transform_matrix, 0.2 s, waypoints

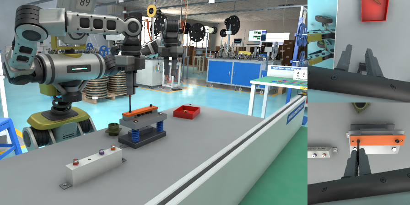R 460 -20 990, -1 0 -100, -22 98 1, 5. L 375 310 1021, 0 0 -100, 100 -1 0, 30. Base. Camera 1032 -566 1143, -63 74 -24, 75 66 2
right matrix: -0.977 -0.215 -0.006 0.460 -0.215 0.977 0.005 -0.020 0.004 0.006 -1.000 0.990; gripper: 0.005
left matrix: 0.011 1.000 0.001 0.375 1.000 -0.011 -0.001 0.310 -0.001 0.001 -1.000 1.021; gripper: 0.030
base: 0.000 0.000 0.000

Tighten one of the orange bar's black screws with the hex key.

right matrix: -0.953 0.302 0.000 0.459 0.302 0.953 -0.005 -0.022 -0.002 -0.005 -1.000 0.989; gripper: 0.000
left matrix: 0.011 1.000 0.001 0.375 1.000 -0.011 -0.002 0.310 -0.002 0.001 -1.000 1.021
